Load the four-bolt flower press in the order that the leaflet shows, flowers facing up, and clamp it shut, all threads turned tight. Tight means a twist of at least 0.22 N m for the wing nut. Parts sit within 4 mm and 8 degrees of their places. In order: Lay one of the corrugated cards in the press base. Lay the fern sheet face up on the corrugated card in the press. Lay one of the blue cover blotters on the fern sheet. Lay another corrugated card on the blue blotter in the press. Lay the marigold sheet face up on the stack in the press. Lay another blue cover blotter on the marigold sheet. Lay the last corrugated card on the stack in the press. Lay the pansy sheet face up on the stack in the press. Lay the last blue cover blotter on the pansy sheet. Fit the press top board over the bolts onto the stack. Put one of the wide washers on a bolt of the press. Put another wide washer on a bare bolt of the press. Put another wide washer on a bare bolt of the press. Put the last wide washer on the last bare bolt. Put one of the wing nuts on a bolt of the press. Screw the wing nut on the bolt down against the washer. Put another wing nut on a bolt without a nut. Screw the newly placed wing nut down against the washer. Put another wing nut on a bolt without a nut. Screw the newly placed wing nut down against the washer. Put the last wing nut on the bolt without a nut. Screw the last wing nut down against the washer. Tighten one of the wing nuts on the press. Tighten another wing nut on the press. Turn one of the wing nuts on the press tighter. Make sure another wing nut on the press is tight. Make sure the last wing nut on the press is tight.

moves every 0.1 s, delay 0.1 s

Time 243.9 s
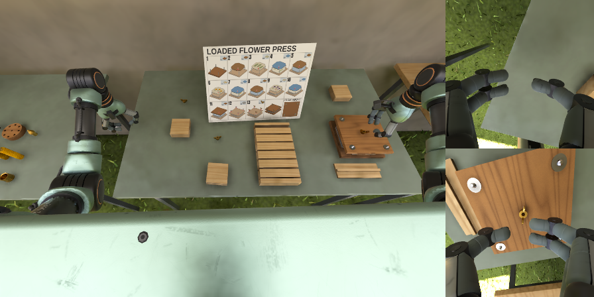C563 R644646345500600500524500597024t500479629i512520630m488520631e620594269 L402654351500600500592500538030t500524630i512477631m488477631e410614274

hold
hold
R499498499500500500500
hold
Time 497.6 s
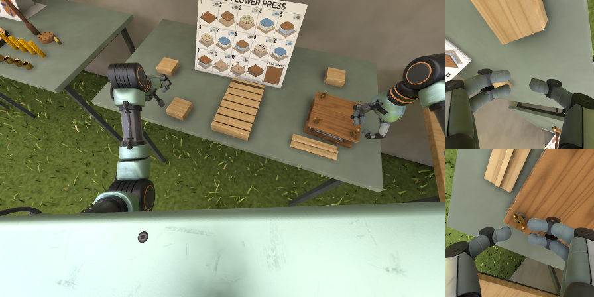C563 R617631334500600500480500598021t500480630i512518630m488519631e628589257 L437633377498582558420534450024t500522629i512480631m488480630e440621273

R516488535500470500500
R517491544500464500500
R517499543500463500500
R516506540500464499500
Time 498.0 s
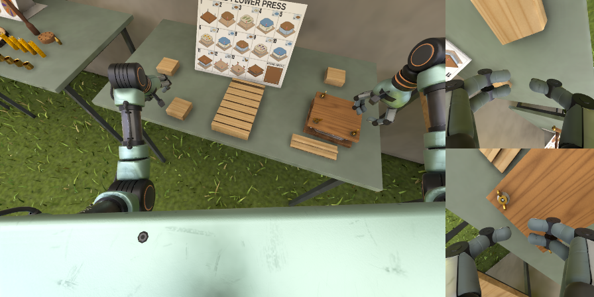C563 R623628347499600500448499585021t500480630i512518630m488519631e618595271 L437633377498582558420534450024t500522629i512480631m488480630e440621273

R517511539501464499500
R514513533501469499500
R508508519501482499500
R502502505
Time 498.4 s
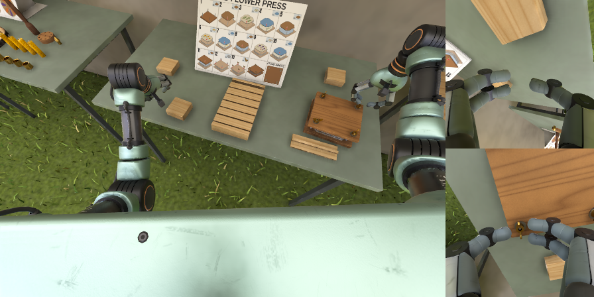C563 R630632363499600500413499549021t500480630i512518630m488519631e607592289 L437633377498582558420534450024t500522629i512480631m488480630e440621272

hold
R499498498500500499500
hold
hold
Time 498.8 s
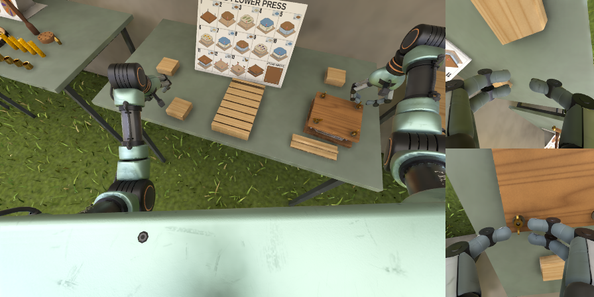C563 R631633365499600500411500545021t500480630i512518630m488519631e606591291 L437633377498582558420534450024t500522629i512480631m488480630e440621272

R501505499
R502510498
R501513498501501499500
R500512498
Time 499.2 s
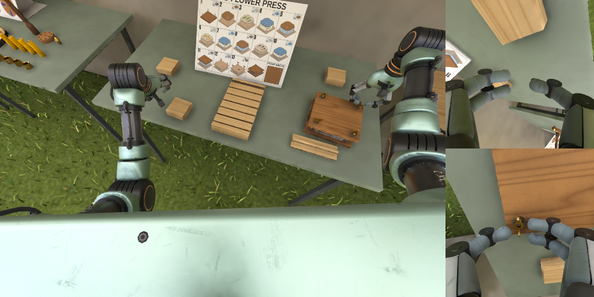C563 R631635365500600500411500545021t500480630i512518630m488519631e606592291 L437633377498582558420534450024t500522629i512480631m488480630e440621272

R499506498500500500500
R499501499
hold
hold
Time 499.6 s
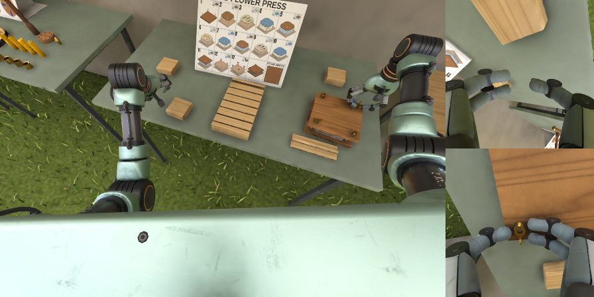C563 R631639365500600500411500545021t500480630i512518630m488519631e605593290 L437633377498582558420534450024t500522629i512480631m488480630e440621272

Rt500505500i500497501m500496500
R499498499500501500500t500506500i500496501m500495500
R499498499500502500500i500495500m500495500
Rt500504500i500495500m500495500
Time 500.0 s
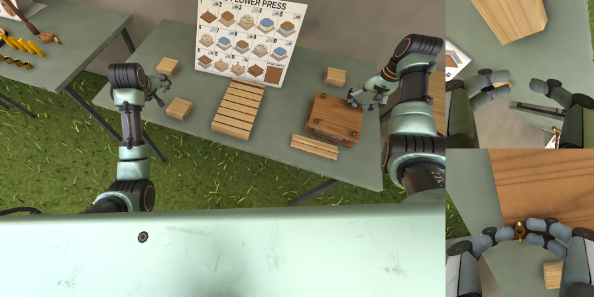C563 R631639365500600500411500546015t500484630i512516631m488516631e605593290 L437633377498582558420534450024t500522629i512480631m488480630e440621272

R499499498500501500500t500498500i500495500m500495500
R499499498500502500500i500495500m500495500
Ri500495500m500495500
R499499499500505499500i500495500m500495500
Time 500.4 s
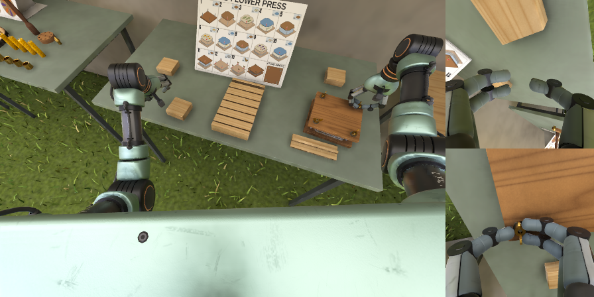C563 R631639365500600500412500548009t500484630i512511631m488510631e605593290 L437633377498582558420534450024t500522629i512480631m488480630e440621272

R499502499500521499500i500495500m500500499
R500505499501539500500t500507497i500496497m500496497
R501504498501549500500t500513493i500493494m500491494
R501502498500551500500t500517490i500491493m500486492
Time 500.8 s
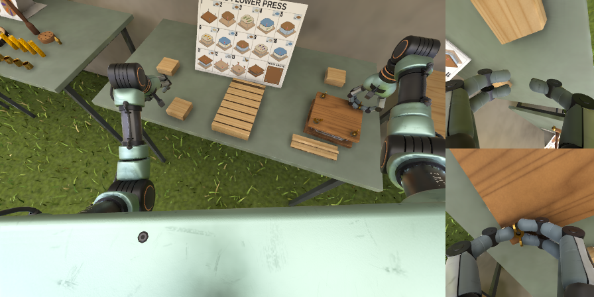C563 R631640365500600500438500578005t500485629i512505630m488509630e605593290 L437633377499582558420534450024t500522629i512480631m488480630e441621272

R500501499500550500500t500514491
R500500499500550500500t500514492i500491495m500485493
R500500499501551500500
R500500499501550500500
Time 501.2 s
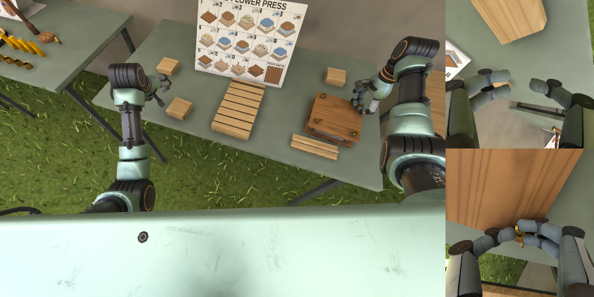C563 R631641365501600500507500600002t500487628i512505629m488509630e605593290 L437633377499582558420534450024t500522629i512480631m488480630e441621272

R500500498500550501500t500514491
R500500498500550501500
R500500498500549500500
R500500498500547500500
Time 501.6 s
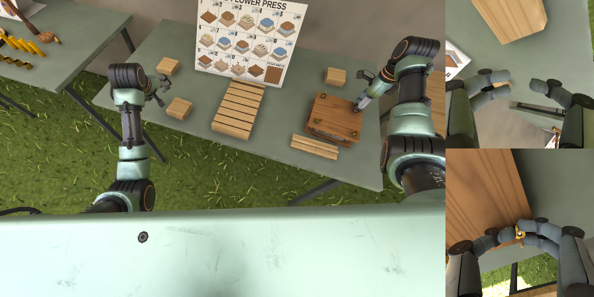C563 R631641365500600500573500569002t500487628i512505629m488508630e605593290 L437633377498582558420534450024t500522629i512480631m488480630e440621272

R500500498500531500500
hold
hold
hold
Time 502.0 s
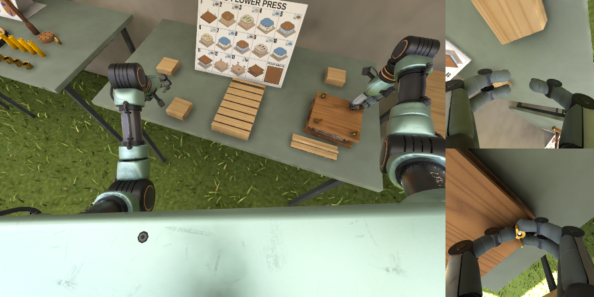C563 R632641365501600500592499538002t500487628i512505629m488508630e605593290 L437633377499582558420534450024t500522629i512480631m488480630e441621272

R500501498501514501500
R500501498501527501500
R500501498500532500500
R499501498500531500500
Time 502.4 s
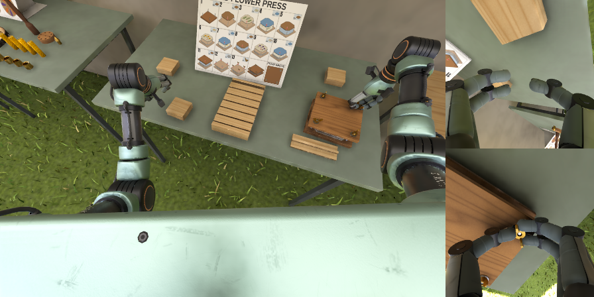C563 R632641365500600501599500514002t500487628i512505629m488508630e605593290 L437633377499582558420534450024t500522629i512480631m488480630e441621272

R499501498500520500500
hold
hold
hold
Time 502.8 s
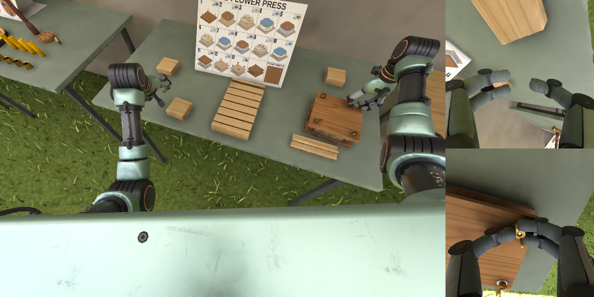C563 R632641365501600500600499490002t500487628i512505629m488508630e605593290 L437633377498582558420534450024t500522629i512480631m488480630e440621272

R499502498500515501500
R500503498500527501500
R500503498500520500500
hold
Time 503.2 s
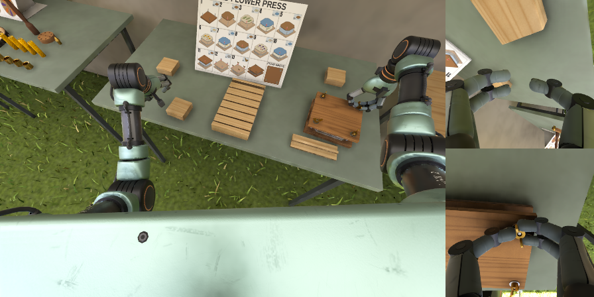C563 R632641365500600500595500467002t500487628i512504629m488508630e605593291 L437633377499582558420534450024t500522629i512480631m488480630e441621273

R499503498
hold
R499503498500503500500
R499503498501515500500
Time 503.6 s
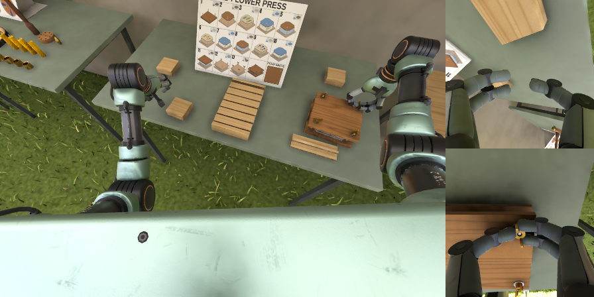C563 R632641365501600500593499464002t500487628i512504629m488508630e605593291 L437633377499582558420534450024t500522629i512480631m488480630e441621273

R499503499501526500500
R499503499500519501500i500492496m500486492
R499503499500508501500
hold
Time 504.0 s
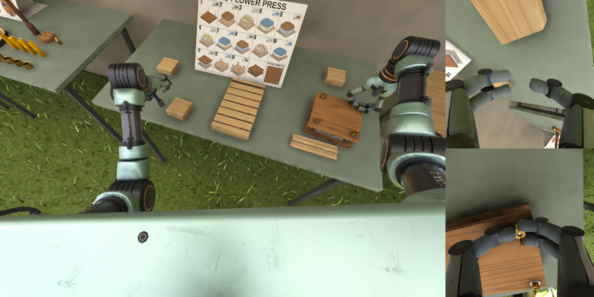C563 R632641365500600500581500441002t500487628i512505629m488508630e605593291 L437633377499582558420534450024t500522629i512480631m488480630e441621273

hold
R499503498500514500500
R499503498500527500500
R499503498500532500500
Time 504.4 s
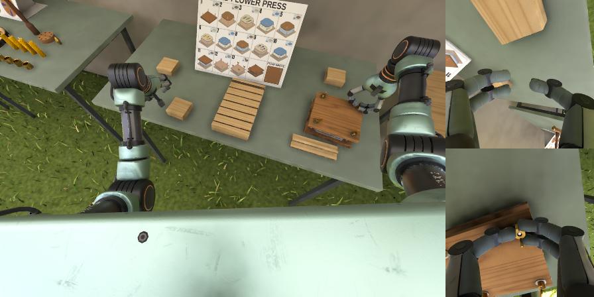C563 R632641365500600500576500435002t500487628i512505629m488508630e605593291 L437633377499582558420534450024t500522629i512480631m488480630e441621273

R499503498500531500500
R499503499500520500500
hold
hold
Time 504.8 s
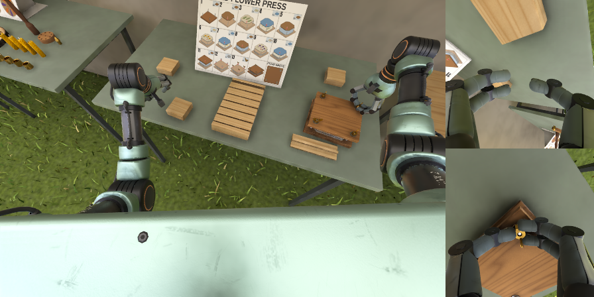C563 R632641365501600500545500411002t500487628i512505629m488508630e605593291 L437633377499582558420534450024t500522629i512480631m488480630e441621273

hold
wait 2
R499503499501513500500
R499503499501527500500
R499503499501533500500
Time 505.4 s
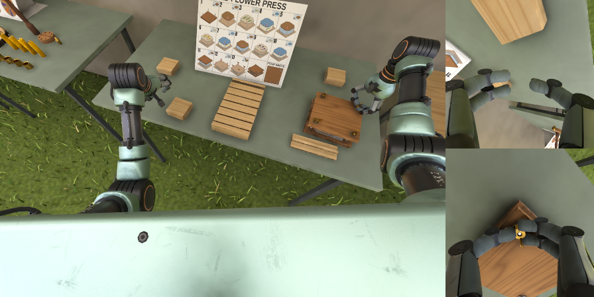C563 R632641365501600500532500405002t500487628i512505629m488508630e605593291 L437633377499582558420534450024t500522629i512480631m488480630e441621273

R498503499500531500500
R498503499500519500500
hold
hold
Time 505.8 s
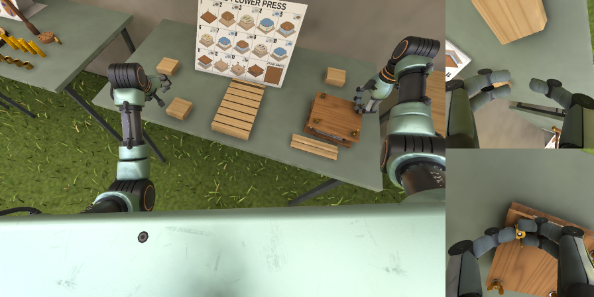C563 R632641365501600500497500400002t500487628i512505629m488508630e605593291 L437633377499582558420534450024t500522629i512480631m488480630e440621273

hold
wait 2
R499502499501496500500t500510494i500495497m500490495
R499499499501491500500t500502499i500499499m500497499
R498490499500487500500t500499500i500501500m500501500
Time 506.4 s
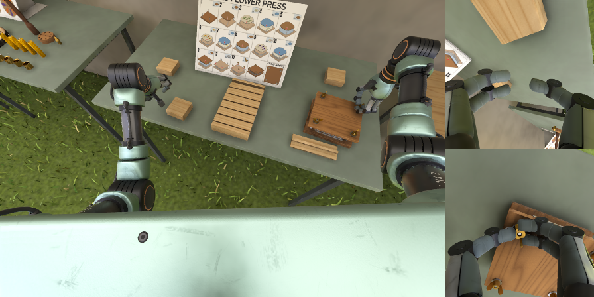C563 R632641365500600500499500400002t500487628i512505629m488508630e605593290 L437633377499582558420534450024t500522629i512480631m488480630e441621273

R498480499500481500500t500497500i500502500m500503500
R499480499501466500500t500497499i500503499m500504499
R500487498501451500500t500495500i500506500m500507499
R499494498500445500500i500511500m500509499
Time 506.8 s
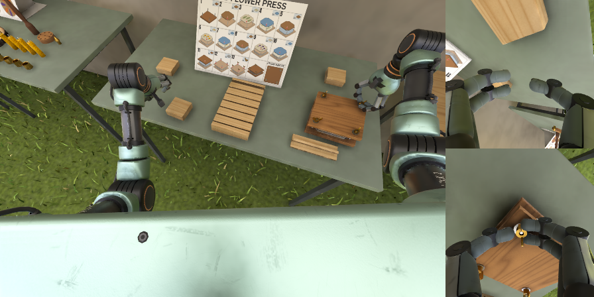C563 R631636364500600500541500409010t500484628i512510630m488512632e606592290 L437633377498582558420534450024t500522629i512480631m488480630e440621272

R499496499500443500500i500510500m500508498
R499497499500442500500t500499501i500508499m500507498
R499496499500442500500m500504497
R499498498499442500500i500500499m500500499
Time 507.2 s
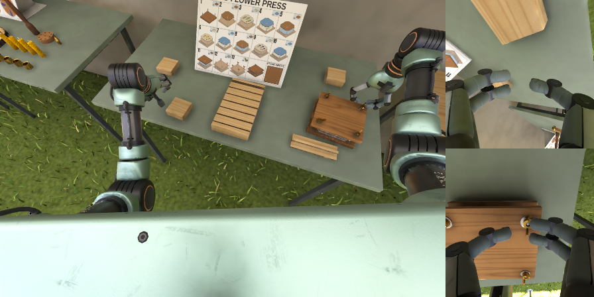C563 R632635365500600501596500471023t500480629i512522630m488521630e606592290 L437633377498582558420534450024t500522629i512480631m488480630e440621272

R499500498500442500500i500497500m500498500
R499500499500441500500m500497501
R499499499500441499500i500497501
R499499499500442500500
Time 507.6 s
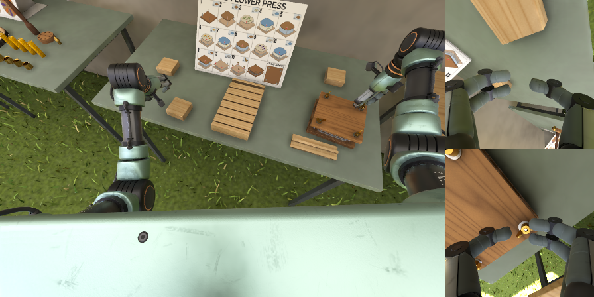C563 R632635365500600500584500555022t500480629i512520630m488519630e606592290 L437633377498582558420534450024t500522629i512480631m488480630e440621272

R499499499500441500500
R499498499500442500500
R499499498500445500500
R499506498500461500500
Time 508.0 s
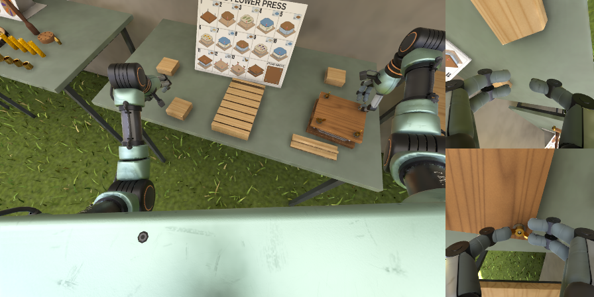C563 R631635365500600500512500599021t500480630i512518631m488518630e606592290 L437633377498582558420534450024t500522629i512480631m488480630e440621272

R499513499500480500500
R499512499
hold
R500509501500500500500
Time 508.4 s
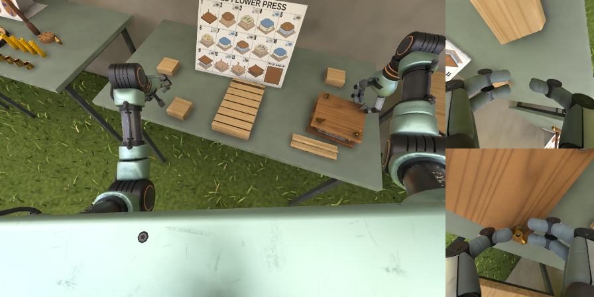C563 R632637365501600500485500599019t500482626i512518631m488518630e606592291 L437633378499582558420534450024t500522629i512480631m488480630e441621274

hold
Rt500498505
Rt500498506i500497500m500497501
R500508501500501501500t500500504i500495500m500495500
R500509501500502501500t500501504i500495500m500495500
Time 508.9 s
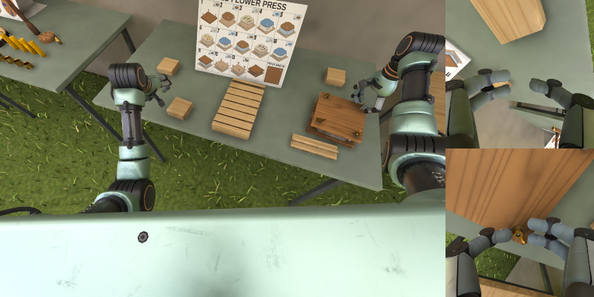C563 R632637365501600500484500599019t500482626i512518631m488518630e606592291 L437633378499582558420534450024t500522629i512480631m488480630e441621274

Ri500495500m500495500
R499508501500502501500i500495500m500495500
Rt500501504i500495500m500495500
R500509501501502501500t500496504i500495500m500495500
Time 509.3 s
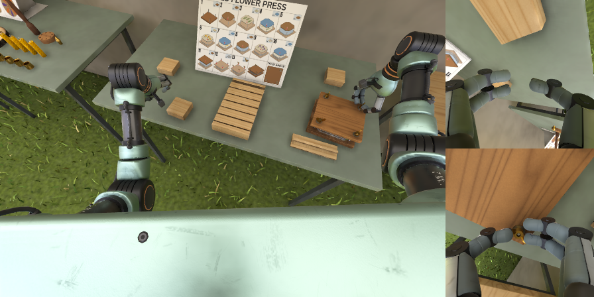C563 R632637365501600500486500599012t500483626i512512631m488512631e606592292 L437633378499582558420534450024t500522629i512480631m488480630e441621274

R500509501501502501500i500495500m500495500
R500509501500503501500i500495500m500495500
R500512501500515501500t500502503i500498498m500498498
R500516500500528501500t500508501i500494496m500494496
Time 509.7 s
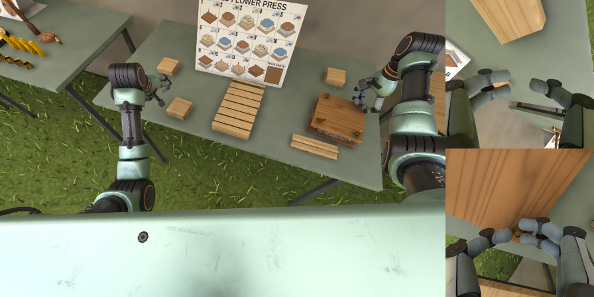C563 R632637365501600500488500599008t500482625i512507631m488507631e606592291 L437633378499582558420534450024t500522629i512480631m488480630e441621274

R500516500500534501500t500513498i500490493m500490493
R500514501501534501500t500511500i500490494m500490494
R501513500500523501500t500509501m500489494
Ri500494497m500488494
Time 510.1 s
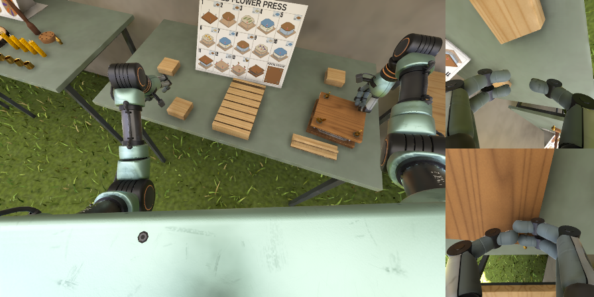C563 R632638366501600501533499594000t500490621i512499626m488505628e606593292 L437633378499582558420534450024t500522629i512480631m488480630e441621274

R500513497499503501500
Rt500507501i500494497
Rm500487493
R501513497499503501500
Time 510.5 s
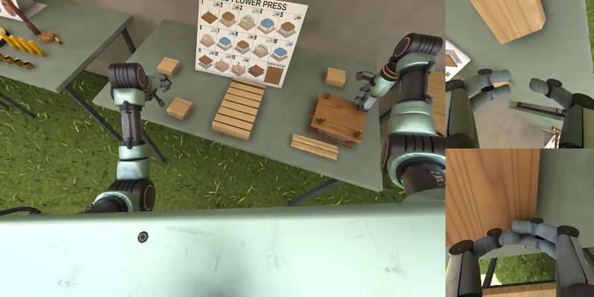C563 R632638366501600501540498591000t500492621i512498626m488505629e606593292 L437633378499582558420534450024t500522629i512480631m488480630e441621273

R501513497499518501500
R501513497499534502500
R500513496499528502500
R499514495499512501500
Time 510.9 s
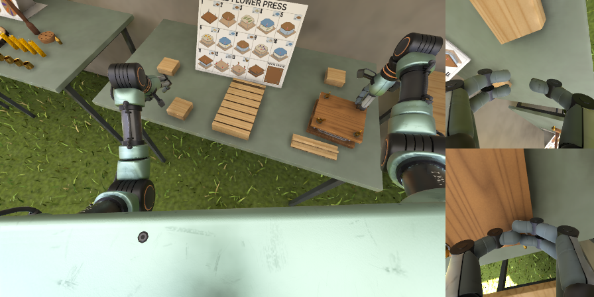C563 R632638366501600501562498579000t500493621i512499627m488506629e606592292 L437633378499582558420534450024t500522629i512480631m488480630e441621273

hold
hold
R499508495i500493496m500485493
R499502495t500502503i500498499m500490496
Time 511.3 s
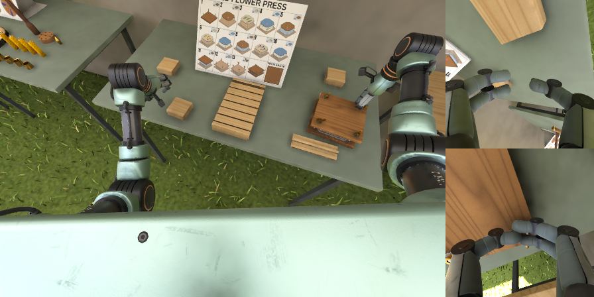C563 R632638366502600502569498573000t500493621i512499627m488506629e606592291 L437633378499582558420534450024t500522629i512480631m488480630e441621273

R499497496t500494506i500510502m500502499
R499491496t500489507i500518503m500511500
R499485496t500487507m500513500
R499483496i500512502m500511501
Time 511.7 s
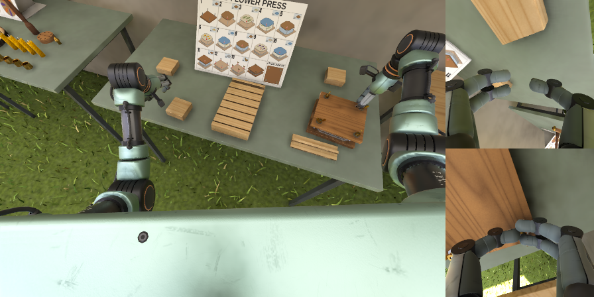C563 R631636365500600500569500572001t500489626i512506629m488508630e605592290 L437633377498582558420534450024t500522629i512480631m488480630e440621272

R499488498
Rt500498500m500502500
R499499499
hold
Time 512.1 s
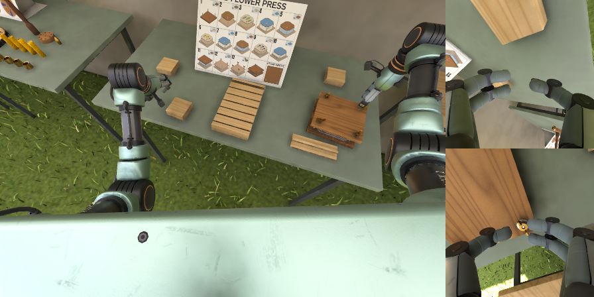C563 R632632365501600500569499572020t500481630i512518631m488519631e606591291 L437633377498582558420534450024t500522629i512480631m488480630e440621272

hold
R502500498500485500500
R505502497500470500500
R506502497499464500500
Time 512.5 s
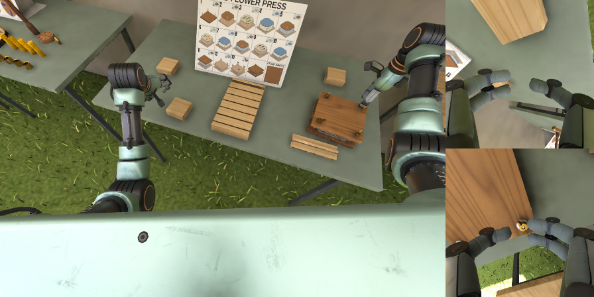C563 R632632365500600500563499577021t500480629i512518631m488519631e607591290 L437633377498582558420534450024t500522629i512480631m488480630e440621272

R505502497499466500500
R503500498500479500500
R501499498500493500500
hold
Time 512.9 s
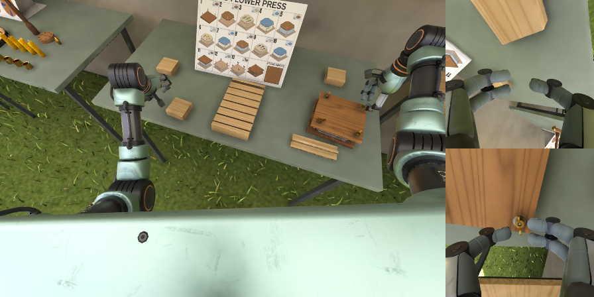C563 R634633364500600500523500597021t500480629i512518631m488519631e607590290 L437633377498582558420534450024t500522629i512480631m488480630e440621272

hold
R499505499501500500500
R499511498501499500500
R499513498
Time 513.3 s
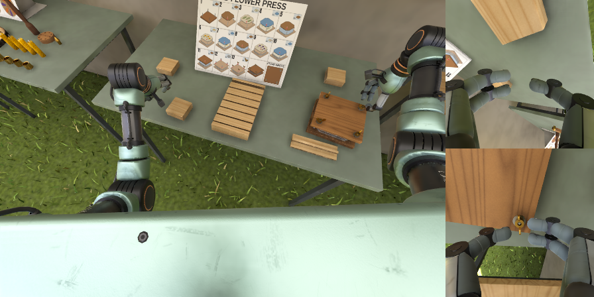C563 R635634364500600500522500597021t500480629i512518631m488519631e607590290 L437633377498582558420534450024t500522629i512480631m488480630e440621272

R499511499
hold
R499501498
hold
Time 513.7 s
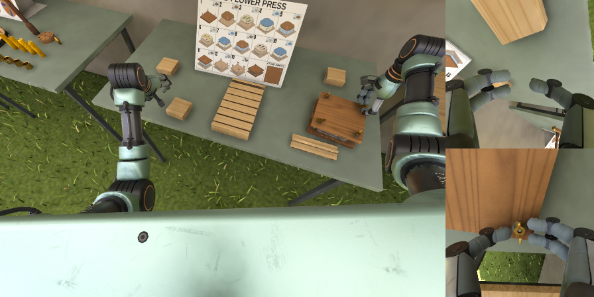C563 R635639364500600500521500598021t500480629i512518631m488519631e607592290 L437633377498582558420534450024t500522629i512480631m488480630e440621272

hold
R499498499500501500500t500505500i500495500m500496500
Rt500506500m500495500
R499499499500501500500i500495500m500495500
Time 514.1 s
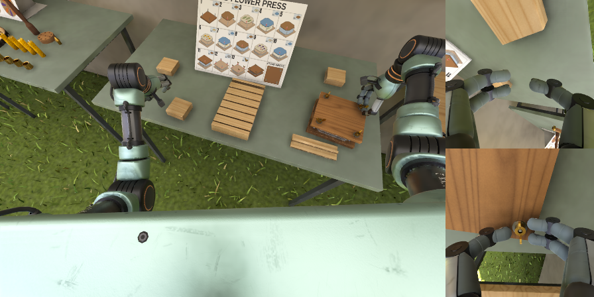C563 R635639364500600500522500598020t500481630i512517631m488518630e607592289 L437633377498582558420534450024t500522629i512480631m488480630e440621272

R499499499500502500500t500504500i500495500m500495500
Rt500501500i500495500m500495500
R499498499500501500500t500498500i500495500m500495500
R499499499500501500500i500494500m500495500
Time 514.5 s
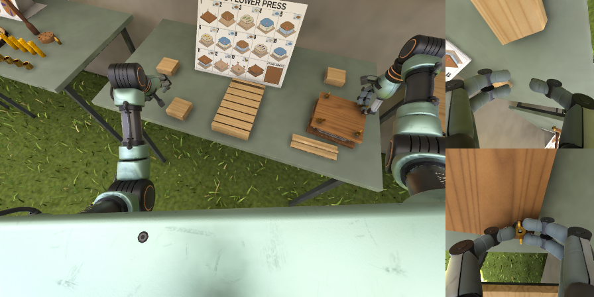C563 R635639364500600500524500597008t500486630i512511631m488512631e607592290 L437633377498582558420534450024t500522629i512480631m488480630e440621272

R499500499500504500500i500494500m500495500
R499502499500516500500t500501500i500499500m500499500
R499505498500528500500t500507496i500496496m500496497
R499504497500535500500t500513492i500492494m500492494
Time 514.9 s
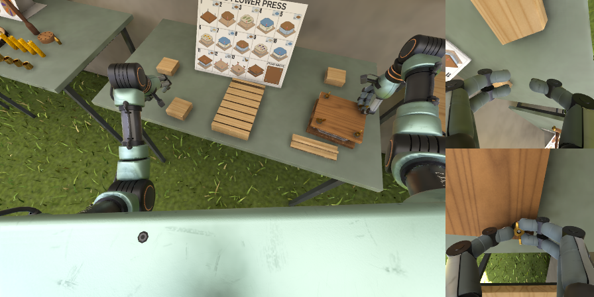C563 R635640364500600500534500594006t500484630i512506631m488508631e607592290 L437633377498582558420534450024t500522629i512480631m488480630e440621272

R499502498500533500500t500516490i500489493m500487492
R499501498500522500500i500490494
Rm500485492
hold
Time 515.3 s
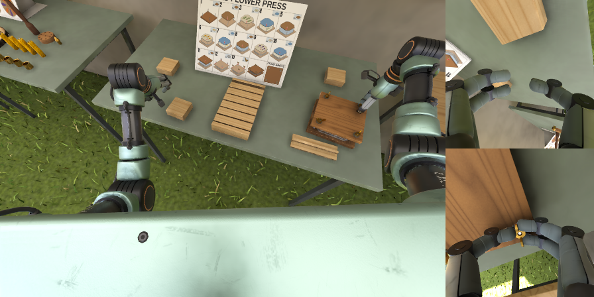C563 R635640364500600500569500572003t500487628i512504629m488509630e607592290 L437633377499582558420534450024t500522629i512480631m488480630e440621272

Ri500491495
R499501499500503500500
R500503499500514500500
R500504498500524500500
